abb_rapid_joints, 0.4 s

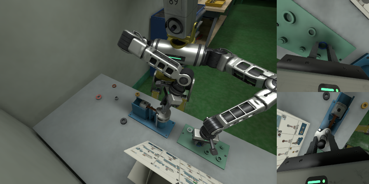R joints 124 -3 -110 91 -66 88 145, 389 19 205, 17 -30 -94, -88 -47 0, 34. L joints 103 49 -126 104 -87 63 60, 430 248 20, 0 0 -100, 15 -99 0, 29. Torso joints 348. Base. Camera 786 74 764, -60 -29 -75, -38 92 -5
T_ROB_R: MoveAbsJ [124.2,-2.8,-110.1,91.2,-66.1,87.7,145.5], vmax, fine, tool0;
T_ROB_R: g_MoveTo 33.6;
T_ROB_L: MoveAbsJ [103.1,49.1,-125.5,103.8,-87.2,63.3,60.1], vmax, fine, tool0;
T_ROB_L: g_MoveTo 28.6;
Set_torso [347.5];
Set_base [0.0,0.0,0.0];

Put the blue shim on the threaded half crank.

T_ROB_R: MoveAbsJ [124.7,-2.7,-109.8,90.9,-65.6,88.4,145.1], vmax, fine, tool0;
T_ROB_R: g_MoveTo 34.8;
T_ROB_L: MoveAbsJ [104.0,49.7,-125.2,104.4,-86.7,64.4,60.0], vmax, fine, tool0;
T_ROB_L: g_MoveTo 24.3;
Set_base [-0.1,0.0,0.0];
